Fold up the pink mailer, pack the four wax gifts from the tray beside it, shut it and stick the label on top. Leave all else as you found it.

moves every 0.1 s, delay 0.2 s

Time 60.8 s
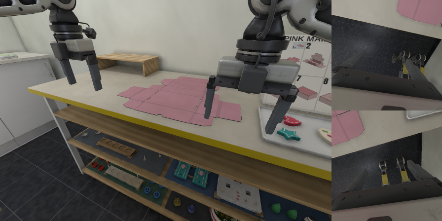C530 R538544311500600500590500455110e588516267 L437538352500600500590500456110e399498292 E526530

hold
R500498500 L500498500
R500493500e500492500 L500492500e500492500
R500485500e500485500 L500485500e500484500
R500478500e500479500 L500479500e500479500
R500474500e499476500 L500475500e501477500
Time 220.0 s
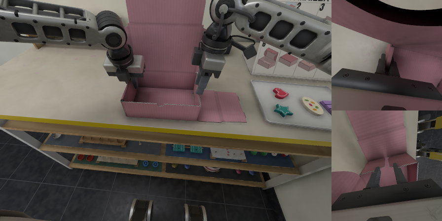C550 R527573335491600501491501400036e590533295 L470584350502595530600500492009e407513301 E505550

L500515500
L499511499500500501508
hold
hold
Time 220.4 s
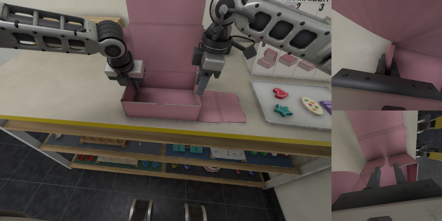C550 R527573335491600501491500400037e590533295 L470586350503594535600500492009e406514301 E505550

L500507499
hold
hold
L500508499e502500501
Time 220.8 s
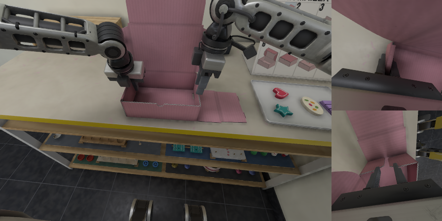C550 R527573334491600501491500400037e590533295 L470586350502594535600500492009e406515301 E505550

L500511499
hold
hold
hold
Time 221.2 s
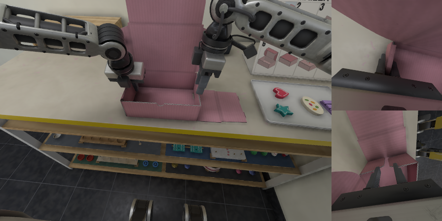C550 R527573335491600501491500400037e590533295 L470587350502594535600500492009e407514301 E505550

L500509499
L500511499
hold
hold
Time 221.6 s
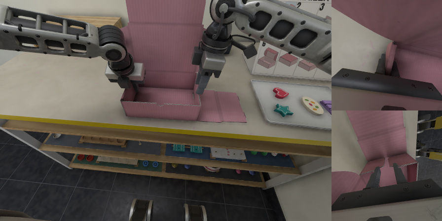C550 R527573335491600501491500400037e590533295 L470588350502594535600500492009e407515302 E505550

hold
L500509499
L500511499
hold
hold
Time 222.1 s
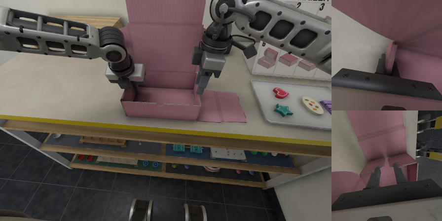C550 R527573335491600501491500400037e590533295 L470589350502594535600500492009e407515302 E505550

L500512499
L500514499
L500514499
hold
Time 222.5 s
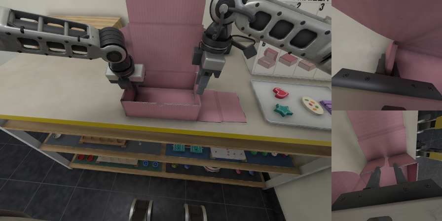C550 R527573335491600501491501400037e590533295 L470589350502594535600501492009e407515302 E505550

hold
hold
hold
hold
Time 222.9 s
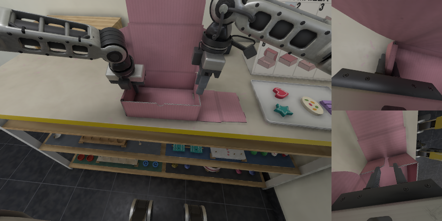C550 R527573335491600501491501400036e590533295 L470589350502594534600501492009e407515302 E505550

hold
hold
hold
hold
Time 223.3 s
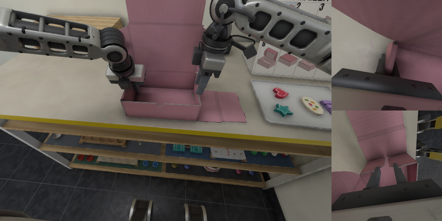C550 R527573335491600501491500400036e590533295 L470589350502594534600501492009e407515302 E505550

L500516499
L500518499
L500519500
hold
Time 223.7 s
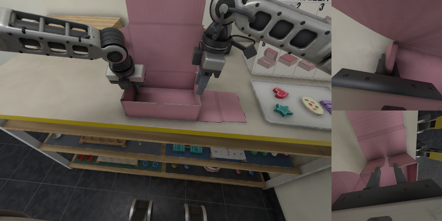C550 R527573335491600501491501400036e590533295 L470590350502594534600500492009e407516302 E505550

L500517500
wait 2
L500517502504501499500
L500516504508501499500
L500516504
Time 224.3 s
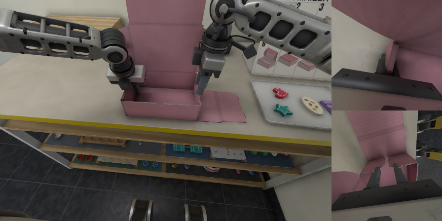C550 R527573335491600501490501400036e590533295 L470590351502594534600500492009e407516302 E505550

hold
hold
hold
hold
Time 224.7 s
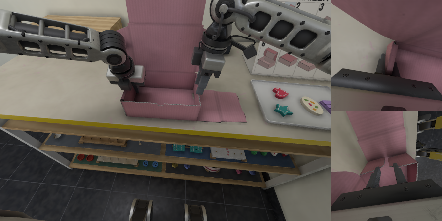C550 R527573335491600501490501400036e590533295 L470590351503593537600500492009e406516302 E505550

hold
L500510501503500500500
L500504500502500500514e500498500
L500501500501500500512
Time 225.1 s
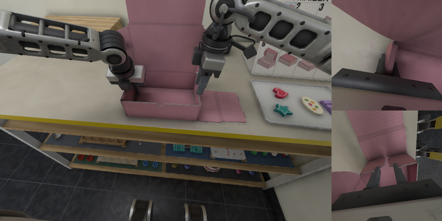C550 R527573335491600501491500400036e590533295 L470590351503593537600500492010e406516302 E505550

L501500499500500500500
L502495499497500500500
L503491498495501501504
L502493499
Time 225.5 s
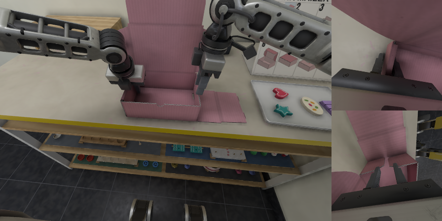C550 R527573334492600501491500400036e590533295 L470589350503594534600500492022e407515302 E505550

L501498500499500500500
hold
hold
hold
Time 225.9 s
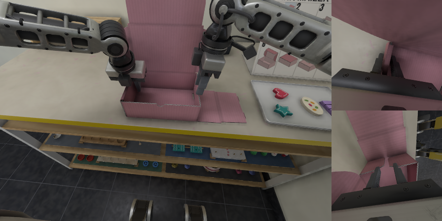C550 R527573334492600501491500400036e590533295 L471587350502595531600500492026e408514302 E505550

hold
hold
hold
L500501500
L500501499
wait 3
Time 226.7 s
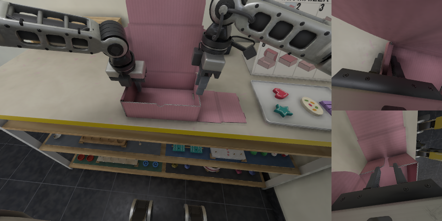C550 R527573334491600501491500400036e590533295 L471587349502595531600500492026e408514302 E505550

L498501500500500500490
L496501500500500500474
hold
hold
hold
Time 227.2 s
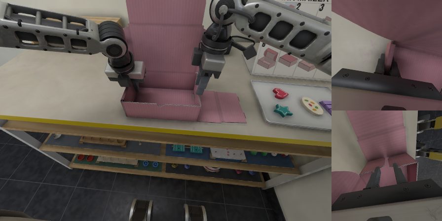C550 R527573334491600501491500400036e590533295 L470587349503595531600500492009e407514301 E505550

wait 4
R501497500500500500509
R501491501500499500500
R504487501504494501500
R507487501508489503495
R512489502510486504500
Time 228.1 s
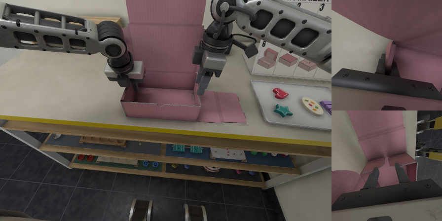C550 R527571334491600501492501400046e591531294 L470587349503595531600500491009e406514301 E505550

R516490503510485503490
R519491503510485503500
R522493504510486504494
R524494503510486504500
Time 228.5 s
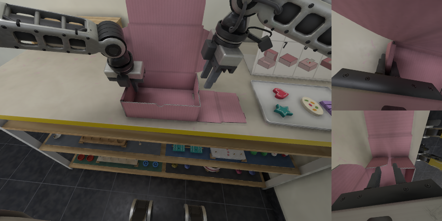C550 R533566335485598514513516402033e600531288 L470587349502595531600500492009e407514301 E505550

R525496502510486503494
R526497502510485503500
R527498503510485503494
R528499504510486503500
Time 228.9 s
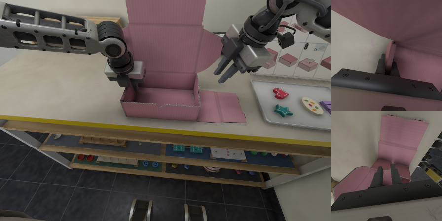C550 R543564336476594524532531411021e611533278 L470587349502595531600500492009e407514301 E505550

R528501504510486504494
R528502503510485504500 L500500500500500499500
R527503503510485503500 L499500500500500498500
R526505503510486503500 L499500501499500496500
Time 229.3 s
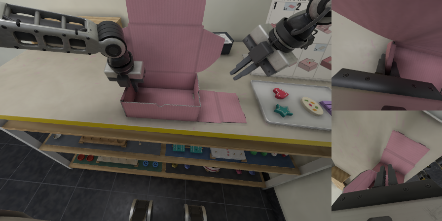C550 R554563338466589531546544423009e618536269 L470587349502595531600500492009e407514301 E505550

R526507503510486503491 L499500501499500495500
R524509503510485503500 L499500500500500495500
R521511503510485503500 L499500500500500495500
R518512503510485503500 L499500500499500495500
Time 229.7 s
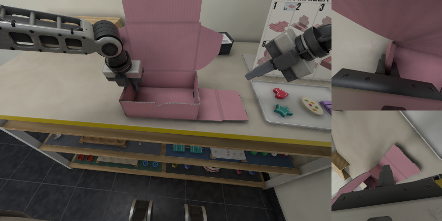C550 R567566339453581536560559445000e624538256 L469587349508595530599495492009e403515299 E505550

R515514502510485503500 L499500500499500494500
R511515502510486503500 L499500500500500494500
R506516501510486503500 L499500501500500494500
R501516501510485503500 L500501501499500494500
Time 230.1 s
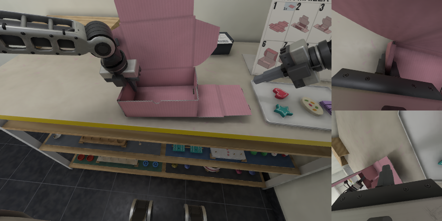C550 R574571340441573535566568469000e625541251 L469587349515594530599487491009e400517297 E505550

R497514500510486503500 L499501501499499494500
R497508500506491502500
L499501500500500498500
hold
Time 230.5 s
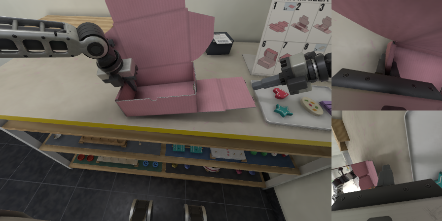C550 R575578341431565532567574493000e624545252 L469587350523593529597478492009e397519295 E505550

hold
R491506501
R482512502
R475513502
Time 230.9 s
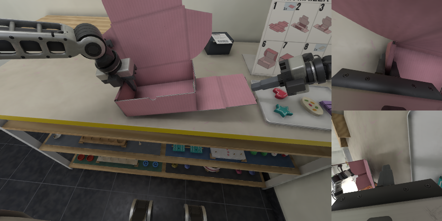C550 R574578341431565532567574494000e624546252 L469587350524593529597477492009e396519295 E505550

R473510502
R475505502
R480501502
R489500501
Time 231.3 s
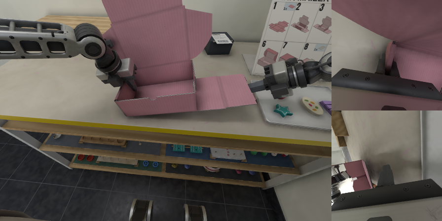C550 R563583342431565532567574494000e622549255 L469587350524593529597478492009e396519295 E505550

hold
R500500500
hold
L500501499500500501500
R499499500 L501501499500500503500
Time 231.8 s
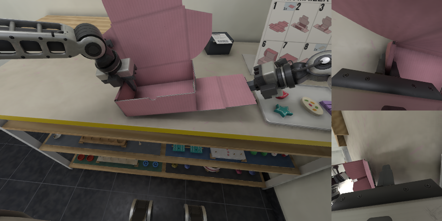C550 R560583342431565532567574494000e621549257 L469587350524593529597478492009e396519295 E505550

R498497500e501496500 L501500499500500505500
R498496500500500501500 L502500500500500507500
R499496500 L503500500500500508500
R499497500 L503501500501500509500e515491509
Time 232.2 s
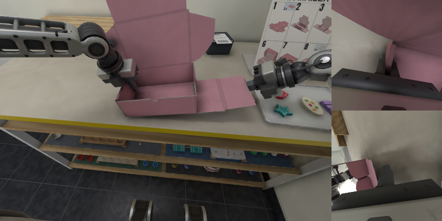C550 R559582342431565532567574494000e622548257 L469587349518594530598483492009e398518296 E505550

R499496500 L502501500501500509500
R498496500500500501500 L501500500500501508500
R497495500 L501500500500501506500
R493490501501500502500 L500501500
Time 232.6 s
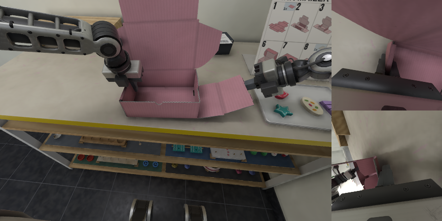C550 R558580342430564532566575494000e622548257 L470587349505595530600497492009e405515300 E505550

R489484501501500504500 L500502500500500502500
R487481501500500505500
R487482501500500505520 L500502500500500501500
R485485501501500506500
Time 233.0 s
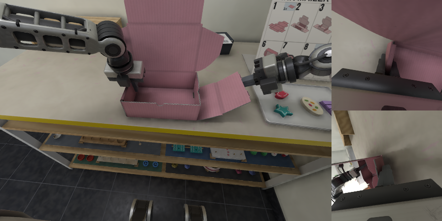C550 R554575342427560532562578494000e621547258 L470587349503595531600500492009e406514301 E505550

R483487501501500508513
R484491501500500507500
R487494502500500505500
R493497501
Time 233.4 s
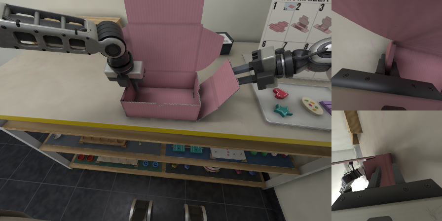C550 R548569343422553533554584495031e620549259 L470587349503595531600499492009e406514301 E505550

hold
hold
R494500501501500502511
R489499501501500503519
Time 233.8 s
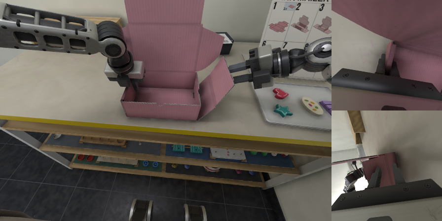C550 R546568343420551533552585495031e620549260 L470587349503595531600500492009e406514301 E505550

R486499502500500503500
R486501502500500503508
R486501502
R486501501500500502503
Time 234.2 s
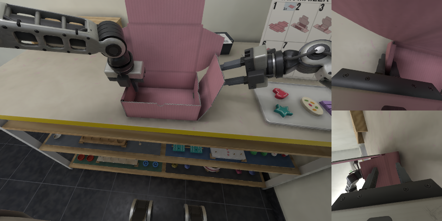C550 R541568344418547533548587496058e618551262 L470587349503595531600500492009e407514301 E505550

R486501502
R486502502500500501503e496501507
R485502502500500501500
R485503501500500501500
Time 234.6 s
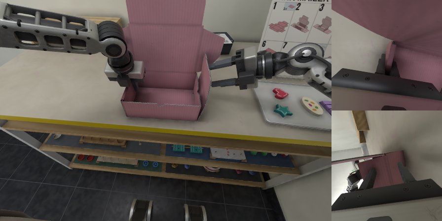C550 R535568344417545533546588496064e617552264 L470587349502595531600500492009e407514301 E505550

R486502501
R487501501500500498500
R486500501
R486499501500500497503
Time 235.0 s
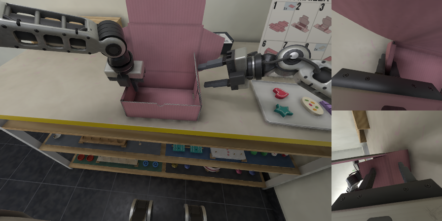C550 R529569345417545533546588496064e615552267 L470587349502595531600500492009e407514301 E505550

R490500501499500494500
R494502500499499492500
R495503500499499491500
R496504500499500490500
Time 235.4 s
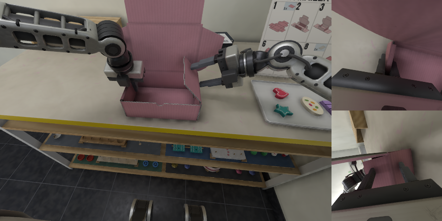C550 R525569345421551533553585495066e613550271 L470587349502595531600500492009e406514301 E505550

R496504500499500489500
R496504500499500489500
R497504500499500488500
R497504501499500488500e493486513
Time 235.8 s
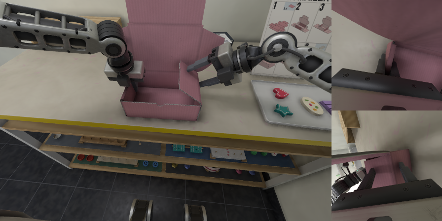C550 R524570345429563532565576494066e611546275 L470587349502595531600500492009e407514301 E505550

R497505501499500488500
R498505501499500489503
R499504501499500489503
R499504501498500489503
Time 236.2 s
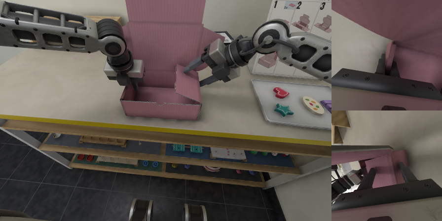C550 R523571345441575531577563494067e608541280 L470586349502595531600500492009e407514301 E505550

R499504500498500489503
R499505500499500490503
R499503500500500493494
hold
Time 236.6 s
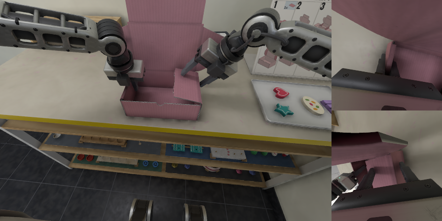C550 R522572345454583530586551492070e604537285 L470586349502595531600500492009e407514301 E505550

hold
hold
hold
R500504500499500493497 Le501497501
R499506500498500486494
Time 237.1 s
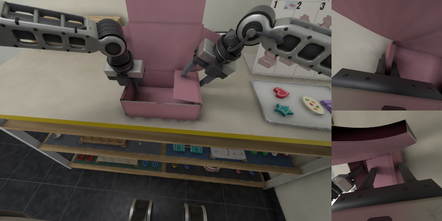C550 R522572345456584530587548493064e603536286 L470586349502595531600500492009e407514301 E505550

R498507500498500484500
R499508500499500484496
R500508501499500485500
R499508501499500487500
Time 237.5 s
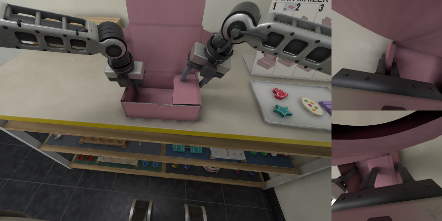C550 R522576345476593528596528491054e596532291 L470587349502595531600500492009e407514301 E505550

R500505501499500492500
hold
hold
R501504500500500495494
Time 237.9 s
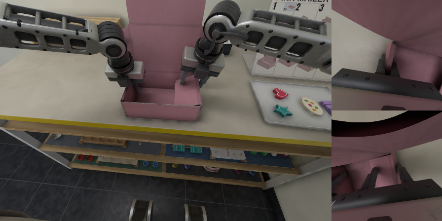C550 R522577345487595527598515491054e591530294 L470587349502595531600500492009e407514301 E505550

R502507500499500491486
R502510500499500491500
R501511500499499493500
R501509500
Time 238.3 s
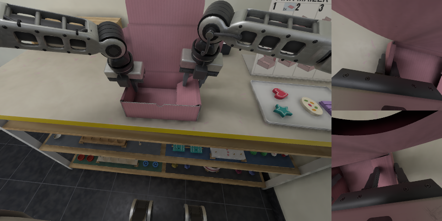C550 R523578345496596526599507491041e589529295 L470587350502595531600501492009e407514301 E505550

R501505500499500499500
hold
hold
R502505500500500499490
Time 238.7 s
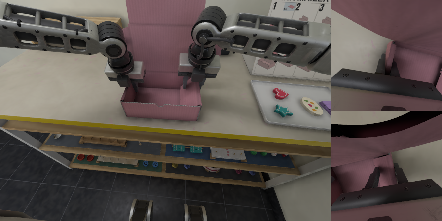C550 R523581345501597526600502491040e586529297 L470587349502595531600500492009e407514301 E505550

R504508500500500498490
R503508499500500499489
R505507499500500500490
R505506499500499501490
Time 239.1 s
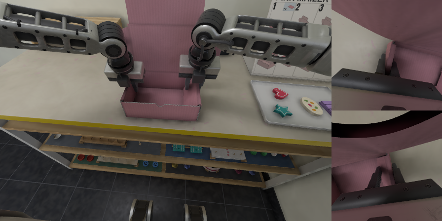C550 R525582345503597526600500491030e586529297 L470587350502595531600500492009e407514301 E505550

R506506499499500500500
hold
hold
R503502499499500497493
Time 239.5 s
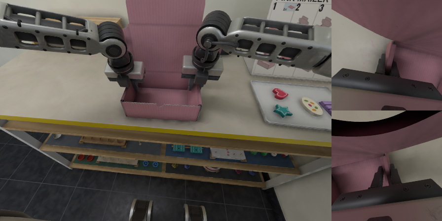C550 R526582345500596527600502491020e589530295 L470587350502595531600500492009e407514302 E505550

R503499498499500497490
R504497499 L500502500
R504497500
hold
hold
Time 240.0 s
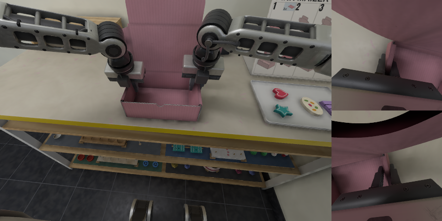C550 R527581345500596526600502491018e589529295 L470587349503595531600500491009e407514301 E505550

hold
R501503500499500498514
R499507501500500498512
R498511501501499498500
R498515501502499498513
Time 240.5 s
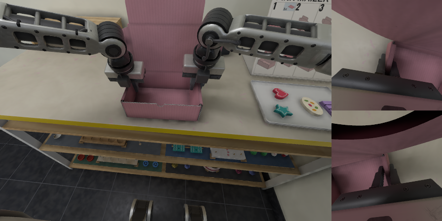C550 R527582345501597526600502491017e589530295 L470587349503595531600500492009e407514301 E505550

R498519501503500498500
R500511501504500499494
R502505500
R504501500501500499490
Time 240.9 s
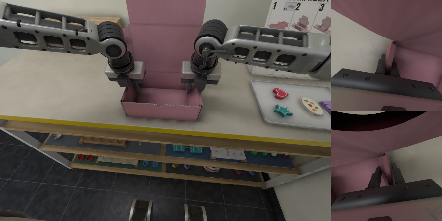C550 R526587345502596529600501491030e589532295 L470587349503595531600500492009e407514301 E505550

R506501500
R507500500500500498490
R507500500499500498490
R506501500
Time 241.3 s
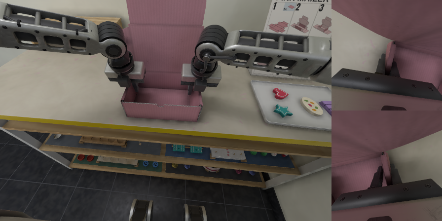C550 R527587345501595531600502491019e590532294 L470587349503595531600500491009e407514301 E505550

R505501501500500498493
hold
R503501501500500499505
hold
